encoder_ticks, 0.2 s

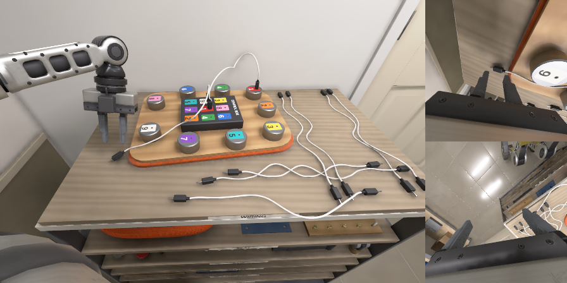R joints -6 116 28 105 -60 102 -154, 343 -381 292, 0 0 -100, 0 100 0, 110. L joints 80 76 -83 92 98 -109 -129, 338 432 80, -41 -6 -91, 51 -85 -17, 32. Torso joints 346. Base. Head 26 43. Camera 114 36 423, 65 32 -69, 44 -90 0
1976,3362,2364,3240,1370,3203,293,110,2957,2909,1101,3095,3163,806,576,32,346,0,0,2048,2344,2543

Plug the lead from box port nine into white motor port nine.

1976,3362,2364,3240,1370,3203,293,110,2955,2911,1109,3113,3151,803,887,32,346,0,0,2048,2344,2543
